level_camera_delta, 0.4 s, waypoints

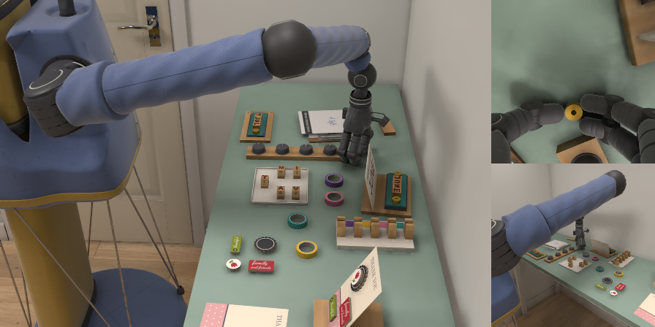R 287 982 1566, 0 100 0, -57 0 -82, 18, tips 0 -22 159, 15 18 160, -15 18 160. Base. Camera 985, -2 53 85, 100 4 0

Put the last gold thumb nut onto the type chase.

R499499500500499500491t500501500i500496500m500493500 B500500500
